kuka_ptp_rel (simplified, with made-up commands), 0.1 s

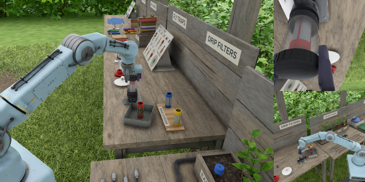R joints 4 59 8 54 -17 71 -70, 766 25 141, 14 15 -98, -76 65 0, 56. Torso joints 576. Camera -60 -641 669, 71 51 -49, 59 -81 1

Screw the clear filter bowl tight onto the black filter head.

PTP_REL {A1 -2.02, A2 0.10, A3 -3.30, A4 -0.31, A5 1.27, A6 -1.17, A7 10.57}
GRIP(46.4)
